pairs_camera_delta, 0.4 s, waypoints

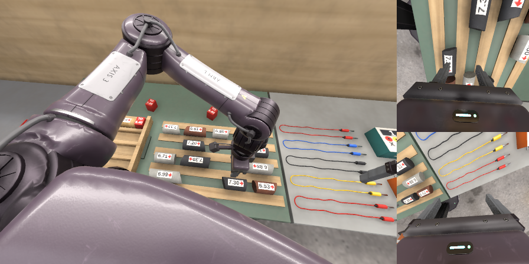R 486 141 380, 0 54 84, 90 37 -24, 110. L 132 126 574, 0 54 84, 12 -83 54, 63. Base. Head 26 57. Camera 654, 0 -54 -84

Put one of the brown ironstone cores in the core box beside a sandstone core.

R: position x=+0 y=+0 z=+0 | L: position x=+131 y=+63 z=-15 rotation rx=+0.0 ry=+0.3 rz=-0.1 | base forward=+0 left=+0 turn_left=+0.0
